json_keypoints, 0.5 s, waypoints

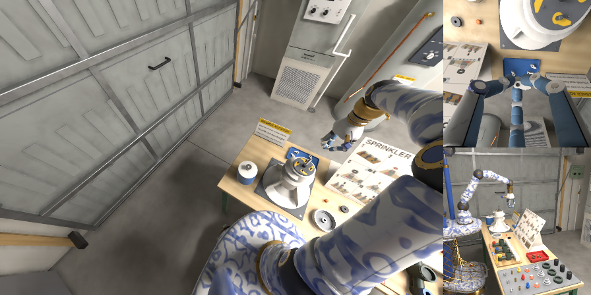R 540 6 982, 1 0 -100, 45 89 0, 10, tips 0 -12 146, 12 7 146, -11 6 146. Base. Camera 1 190 1483, 48 31 -82, 54 -84 0
{"arm": {"points": [538.2, 6.6, 1102.0, 532.8, -7.3, 982.0, 546.4, 19.5, 982.1], "thumb": [0.0, -11.9, 146.3], "index": [12.4, 7.4, 146.2], "middle": [-11.0, 6.4, 146.1]}, "base": [0.0, 0.0, 0.000]}

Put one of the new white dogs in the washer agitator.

{"arm": {"points": [460.6, 48.9, 1161.5, 456.8, 40.2, 1041.5, 465.2, 58.4, 1041.6], "thumb": [0.0, -8.1, 144.6], "index": [7.3, 4.5, 143.9], "middle": [-5.4, 3.4, 143.3]}}
